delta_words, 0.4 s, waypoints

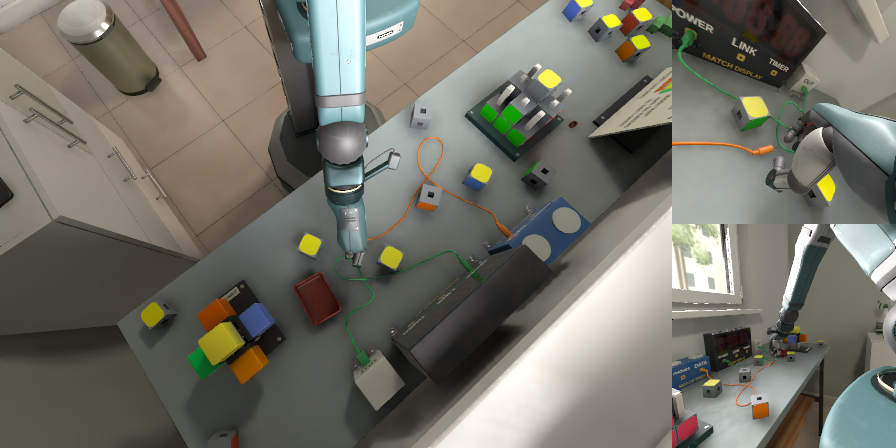R 26 603 125, 4 100 0, 2 0 -100, 15, tips 17 26 106, 17 68 108, 6 44 74. Camera 639, -2 97 26, 100 2 0

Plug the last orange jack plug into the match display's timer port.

R right 18 down 34 away 2 tipaway 0 close 1t500500500i500500500m500500500
